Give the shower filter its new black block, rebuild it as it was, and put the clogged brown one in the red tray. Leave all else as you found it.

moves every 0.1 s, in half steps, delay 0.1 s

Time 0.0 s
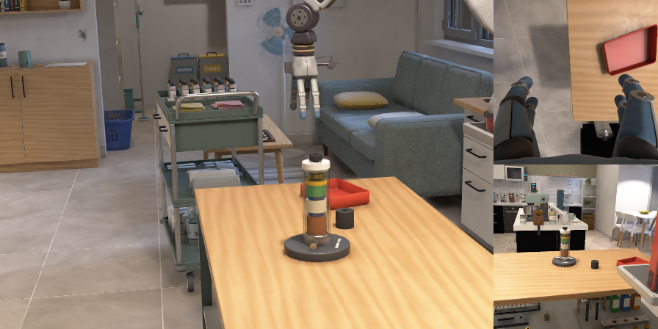C513 R537586788500600500512500401126t518426647i518574647m482574647r482426647e605463764

hold
R499498493t500504500i500496500m500496500r500504500
R498496478500502500500t500507500i500493500m500493500r500507500
R497490452500512500500t500510500i500491500m500491500r500509500
R494484425500528500500t500510500i500490500m500490500r500510500
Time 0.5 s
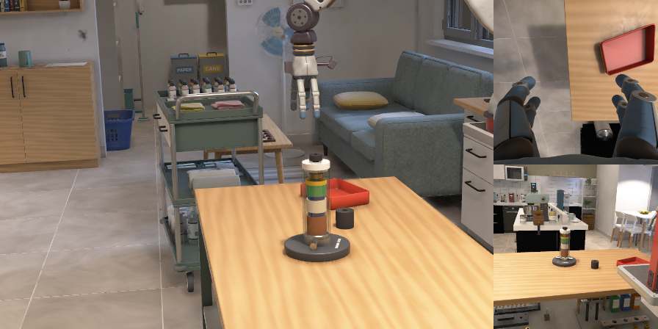C513 R537585784500600500509500400117t518434647i518566647m482566647r482434647e605462761

R492480401500554500500t500508500i500490500m500490500r500510500
R491480387500582500500t500506500i500489500m500489500r500511500
R491478382500598500500t500505500i500489500m500489500r500511500
R492478380500604500500t500506500i500489500m500489500r500511500
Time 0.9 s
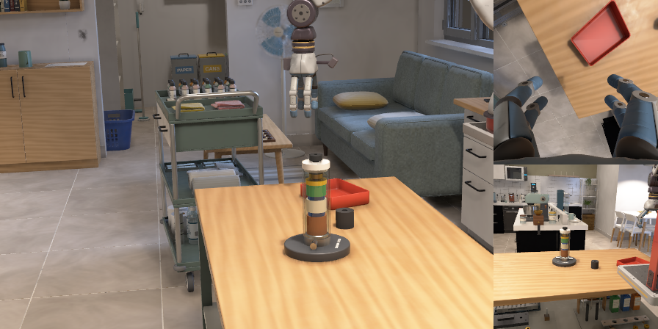C513 R535581762500600501461501408094t518443647i518553647m482553647r482447647e607459750

R493476383498606499500t500507500i500491500m500491500r500509500
R495478384497608501500t500508500i500496500m500496500r500504500
R496480385499608502500t500508500i500497500m500497500r500503500
R497480383500608500500t500502500i500491499m500491499r500509499
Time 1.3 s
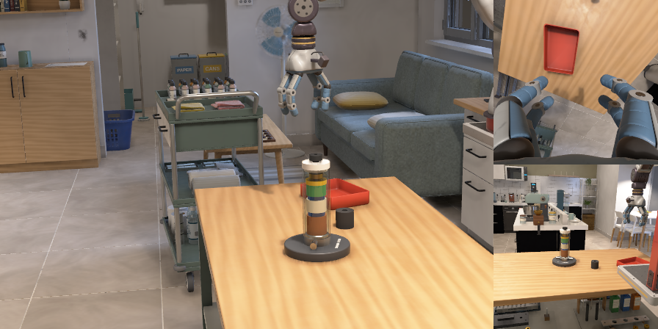C513 R534577739500600501409500458077t518453647i518546647m482546647r482454647e609457740

R498478382498606499500t500515499i500471495m500471495r500530495
R500478383497606501500t500499500i500501500m500501500r500499500
R504480380499608502500t500500499i500507501m500507501r500493501
R505482378500608500500t500497500r500486502
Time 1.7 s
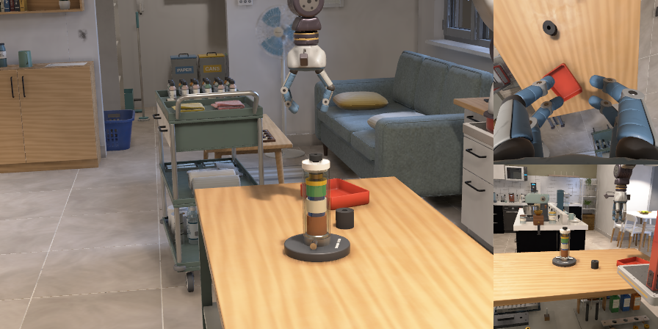C513 R534572715500600500405500530065t518456647i518537647m482537647r482463647e611456730

R502482375500608500500t500499500i500507500m500507500r500493500
R502482375498606499500
R503482370497606501500t500499500
R504484369499608502500
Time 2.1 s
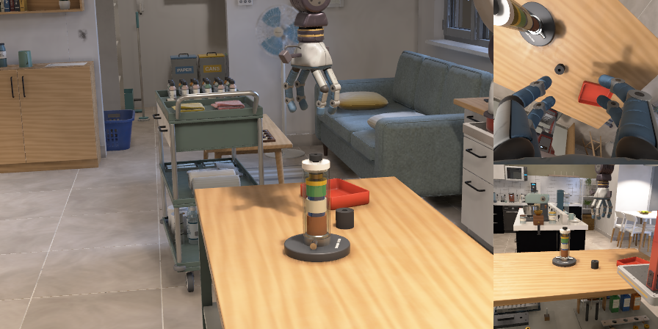C513 R535569690500600500450500586072t518456647i518544647m482544647r482456647e611458719

R503486366500608500500
R499488364500608500500
R496494366498600499500
R495496368499586502500
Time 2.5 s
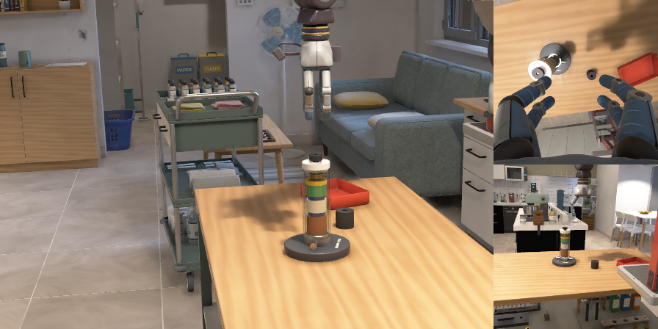C513 R535566662500600501520499598072t518456647i518544647m482544647r482456647e609464706

R493504388499562502500
R496510415500536500500
R495518451498516499500
R498520478
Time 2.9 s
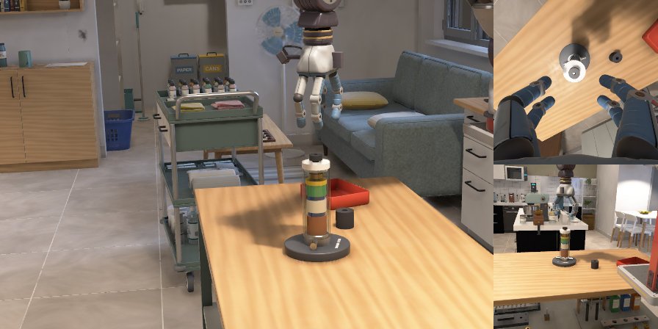C513 R534568644500600501549499587072t518456647i518544647m482544647r482456647e605472696

R500516496
R500510500
R500506500
hold
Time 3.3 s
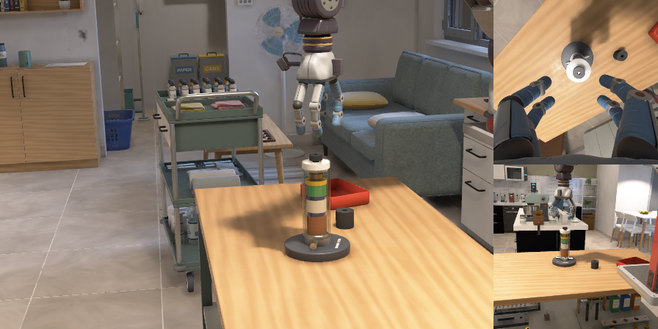C513 R534570644500600500549500587072t518456647i518544647m482544647r482456647e605473695

hold
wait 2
R502508501500504500500t500502500i500498500m500498500r500502500
R503518499500508500500t500506500i500494500m500494500r500505500
R507534499500514500500t500509500i500491500m500491500r500509500
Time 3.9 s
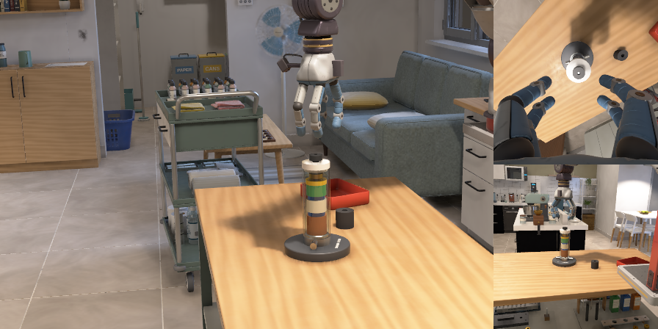C513 R534572644500600500551500586068t518458647i518542647m482542647r482458647e605473695

R509546500500518500500t500510500i500489500m500489500r500511500
R508556502500518500500t500511500i500489500m500489500r500512500
R504556500500512500500t500511500i500489500m500489500r500512500
R501542498t500511500i500488500m500488500r500512500
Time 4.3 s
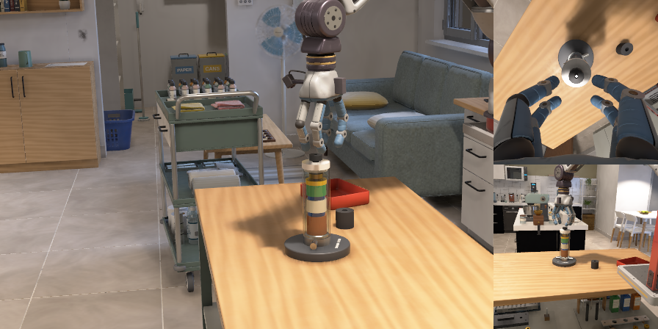C513 R536582644500600500560500580042t518471647i518529647m482529647r482471647e603476693

R500526500500502500500t500511500i500488500m500488500r500511500
R500512500t500505500i500492500m500492500
Rt500510496i500486495m500486495r500515495
Rt500521490i500469485m500471485r500530485
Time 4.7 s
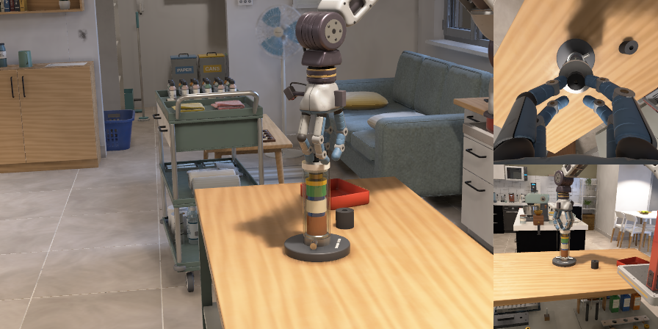C513 R536586644500600500561500579022t518481646i518520647m482516646r482484646e602477692

Rt500532481i500455470m500459472r500541471
Rt500532481i500454469m500468477r500532477
Rt500533481i500454469m500469479r500531479
Rt500532482m500470480r500530480
Ri500454470
Rt500531483i500455471m500471480
R500498500t500530484i500456472m500472481r500529480
Rt500529484i500457473m500473482r500528481
Rt500529485i500457474m500473483r500527482
Rt500528485i500458475m500474483r500526483
R500496500
hold
Rt500528486i500459476m500475484r500525484
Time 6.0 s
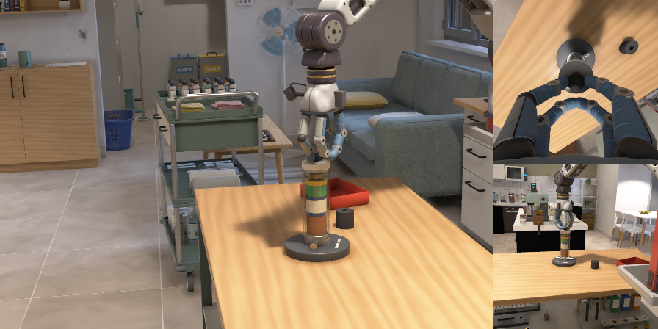C513 R536586644501600500561500579019t518484645i518519646m482505641r482495641e602477692

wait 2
R502498504499462502500t500527486
R504498509499430502500i500460477m500476485r500524485
R504496509500438500500t500526487i500461478m500477486r500523486
R502498504502470501500t500525487
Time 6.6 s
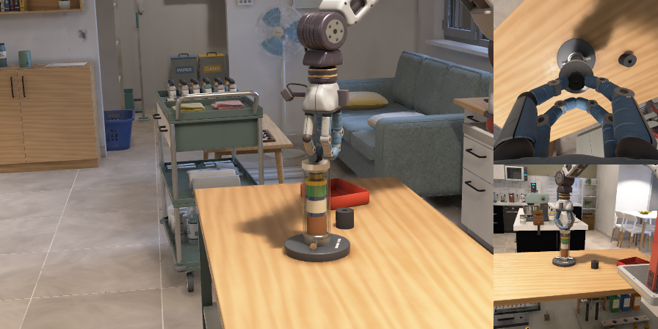C513 R536586645500600500532500595019t518484645i518519646m482505641r482495641e603476693

R500498500
Rt500525488i500462479m500478487r500522486
R498498499500500500500
hold
Rt500524488i500463480m500479487r500522487
Rr500521487
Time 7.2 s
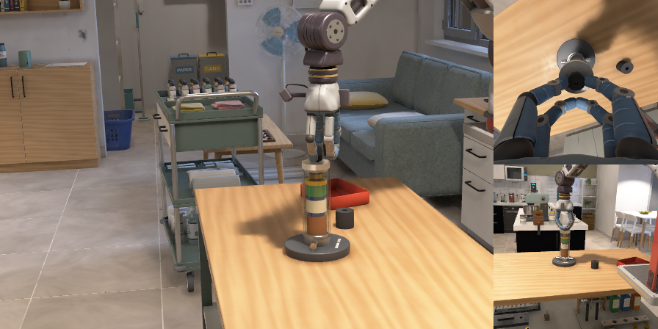C513 R536586645500600500529500596019t518484645i518519646m482505641r482495641e603476693

R500498500t500524489m500479488r500521488
R499498502500486500500t500523489i500464481m500480488
R501498505500464500500
R500498509500434500500
R499498513500404500500m500481489r500520488
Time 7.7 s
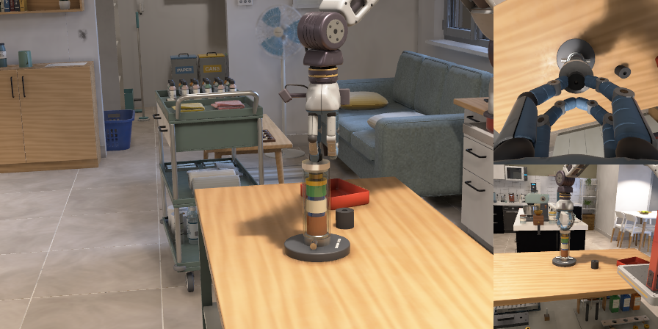C513 R537586646500600500506500600019t519484646i518519646m482505641r482495641e603476694

R496498516500384500500i500465482r500519489
R493498517499376502500
R489498515499376502500
R486498513500376500500
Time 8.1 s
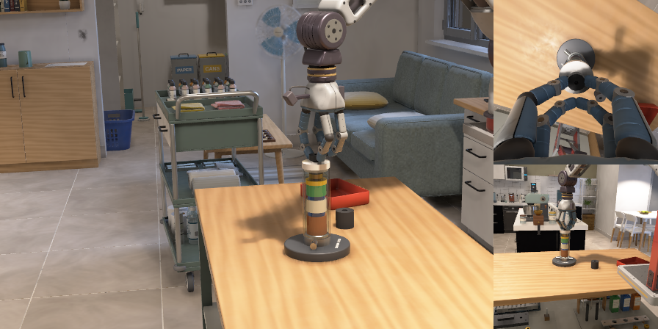C513 R536586649500600500431500572019t518484646i518519646m482505641r482495641e603475695

R483498509500374500500
R481498505500374500500
R481498501500374500500
R480498498500376500500
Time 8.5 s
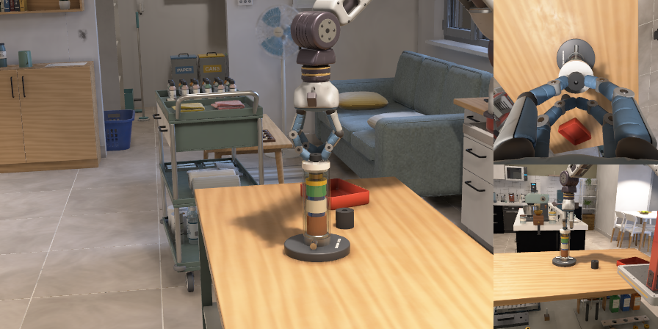C513 R532586651500600500400500495019t518483646i518519646m482505641r482495641e601476696

R481498494498376499500
R484498488498374499500t500522490i500466482m500482490
R486498485500374500500
R489498482500376500500
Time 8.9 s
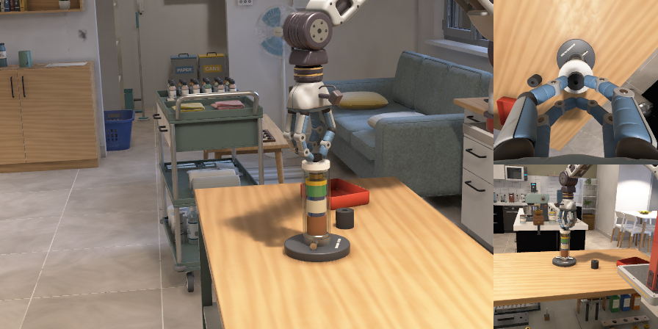C513 R529586649500600500439500421019t518483646i518518646m482505641r482495641e599479695

R494498483500376500500i500467483r500518490
R497498480500376500500
R502498480500376500500
R505498480498376499500t500522490i500468484m500483491r500517490
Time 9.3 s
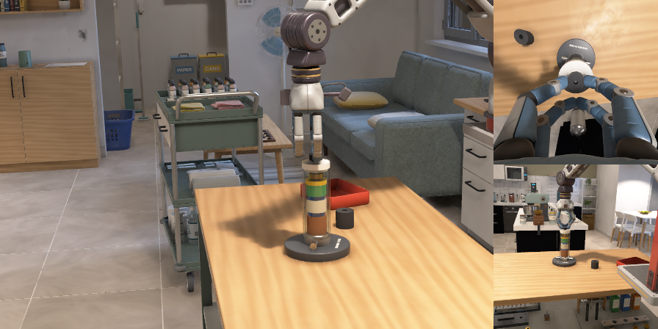C513 R528586646500600501520501402019t518483646i518518646m482505641r482495642e598481693

R510498483498376499500
R512498486500374500500
R514498487500374500500t500521490i500469485m500484491r500516491
R517498491500376500500
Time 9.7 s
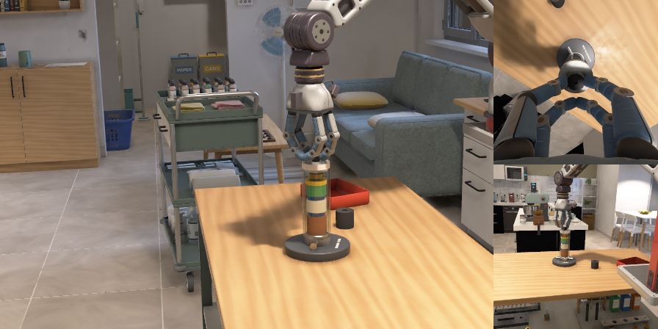C513 R530586643500600500588500452020t519483646i518518646m482505642r482495642e599481692

R519498495500376500500
R519498499500376500500
R515498502501402498500
R506498501500446500500
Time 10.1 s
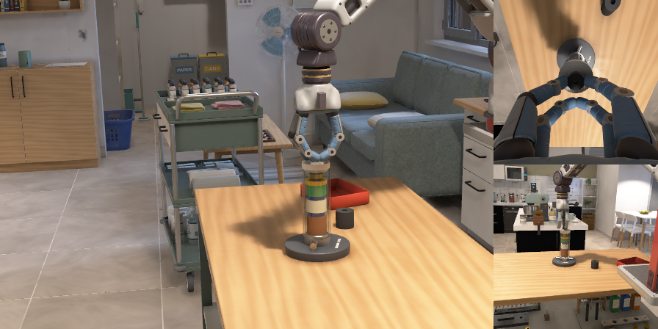C513 R534586642500600500596500530020t519483646i518518646m482505642r482495642e601479692

hold
R500498500
hold
Rt500516494i500475490m500488494r500512494
Rt500506498i500491497m500496498r500504498
R500498500502502501500t500499500i500501500m500501500r500499500
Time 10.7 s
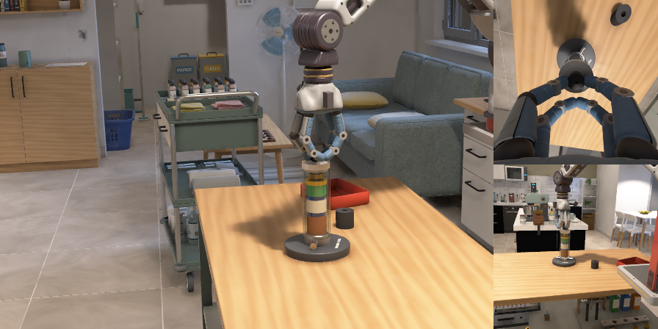C513 R534586642500600499593500537021t519483646i518519647m482506642r482495642e601478692

R500498500502504501500
R498500499500506500500
R497500501500514500500t500500499i500500499m500501500r500500499
R496500500500526500500t500498500i500502500m500502500r500498500
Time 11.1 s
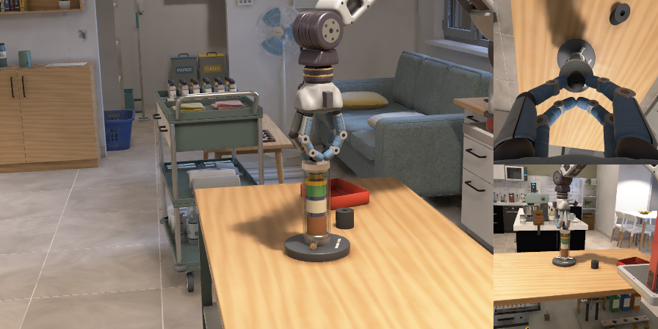C513 R533585642500600500595500532024t519481646i518521647m482508642r482493642e601479692

R494500499500552500500t500492500i500506500m500510502r500489502
R489500499500578500500t500490500i500508500m500515503r500484504
R485500503500600500500t500494501i500505500m500515504r500484504
R484500504500614500500i500501500m500511503
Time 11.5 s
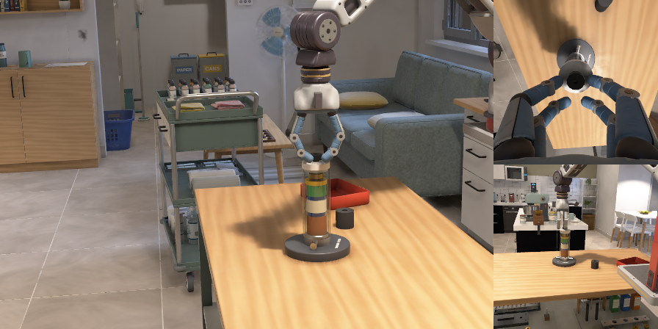C513 R531585642500600500599500484040t519472646i518528647m482521645r482479645e600480692

R483502509500620500500t500501500r500494501
R485500510500622500500
R488500514500622500500m500502500
R493500517500622500500
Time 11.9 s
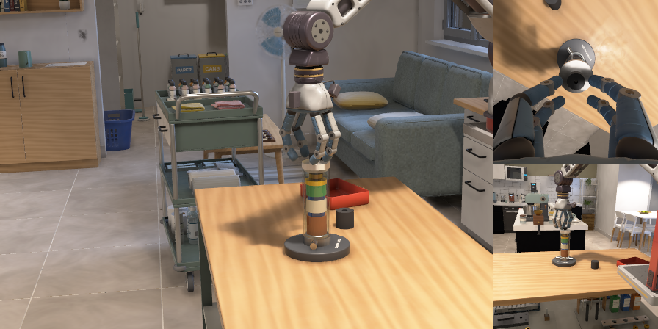C513 R528585644500600500554500416038t519473646i518527647m482526647r482474646e598481692

R496500519500622500500r500499500
R499500518500622500500
R502500517500624500500
R506500517500624500500
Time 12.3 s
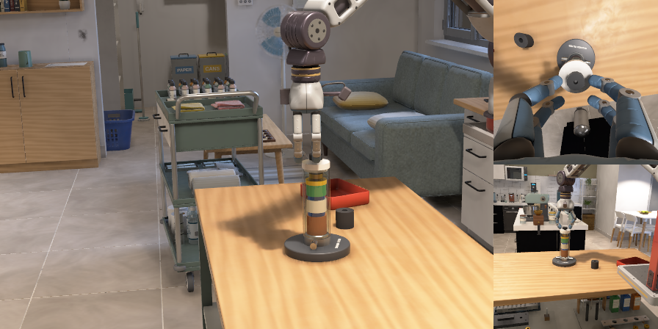C513 R528586648500600500473500404038t519473646i518527647m482527647r482473646e598480694

R510500515500622500500
R514500512500622500500
R516500509499622502500
R517500507500622500500
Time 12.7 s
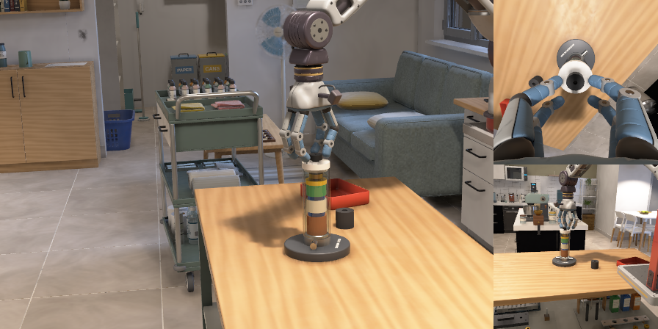C513 R530586650500600500410500457038t519473646i518527647m482527647r482473646e600477696

R517500503500622500500
R517500498500622500500
R519500495500622500500
R517500491500622500500
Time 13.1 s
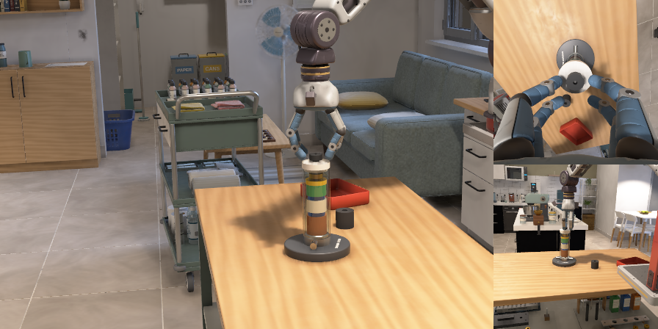C513 R534586650500600500408500539038t519473646i518527647m482527647r482473646e602475696

R514500487500624500500
R512500486500624500500
R509500484500622500500
R504500484500622500500
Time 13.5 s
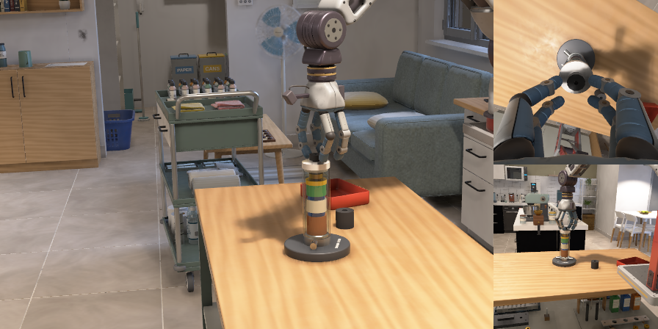C513 R536585648500600500468500595038t519473646i518527647m482527647r482473646e603475695

R499500481500622500500
R497500482500616500500
R498500487500576500500
R500500496500532500500
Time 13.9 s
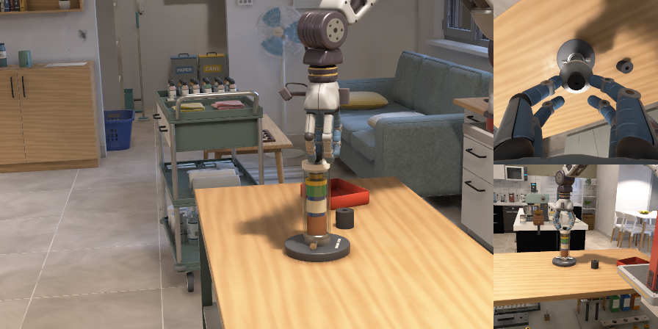C513 R536585645500600500540500592038t519473646i518527647m482527647r482473646e603476693

R500500500
hold
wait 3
R500502500
hold
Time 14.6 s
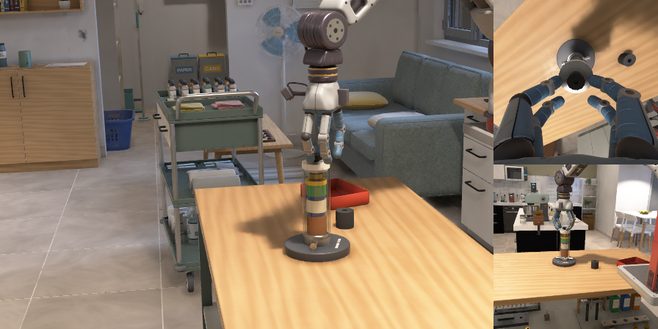C513 R536586645500600500542500591038t519473646i518527647m482527647r482473646e603476693

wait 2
Rt500501500i500498500m500498500r500501500
R500500500500498500500t500505500i500495500m500495500r500505500
R500500500500496500500t500508500i500491500m500491500r500508500
Rt500510500i500490500m500489500r500510500
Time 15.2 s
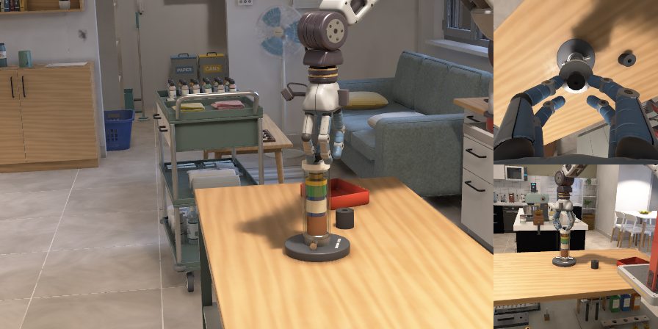C513 R536586645500600500541500591029t519478646i518523647m482523647r482477646e603476693

R501500503500498500500t500504500i500495500m500495500r500504500
R501500503500496500500t500502500i500500499m500495500r500505500
R502500501500492500500t500504499i500494498m500496499r500504499
R502502501500484500500t500511496i500485495m500487495r500512496
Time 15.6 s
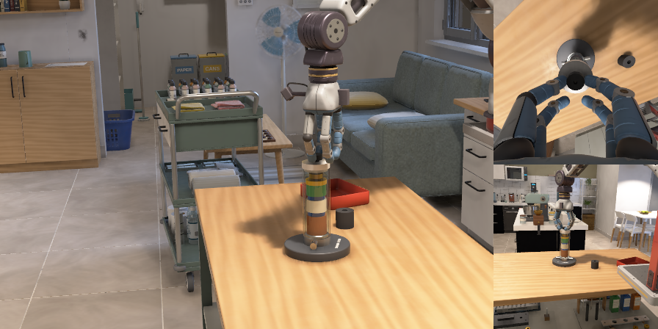C513 R536586645500600500538500592023t519481647i518520647m482515647r482484646e603476693

R501500505500464500500t500516494i500477491m500481491r500519492
R501500510500440500500t499516493i500475490m500482491r500518492
R501500514500412500500t499517493i500475489
R497500517500390500500i500475490m500489495
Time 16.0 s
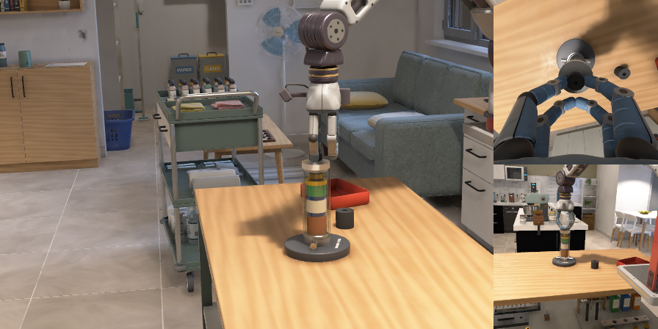C513 R537586646500600500501500600020t518482646i518518646m482505642r482494642e603475694

R495500518500378500500
R493500517500374500500
R488500514500374500500
R484500512500374500500
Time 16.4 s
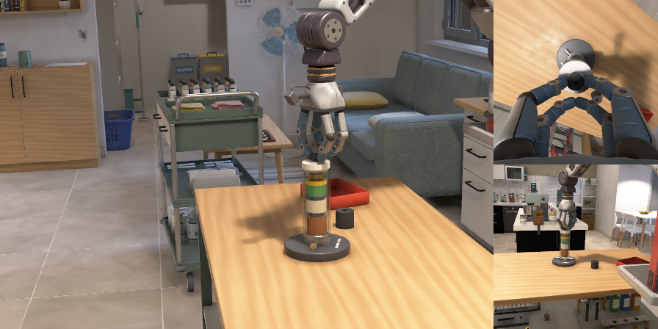C513 R535586650500600500425500566020t518482646i518518647m482505642r482494642e602475696

R482500508500374500500
R481500505500376500500
R481500501500376500500
R481500496500374500500
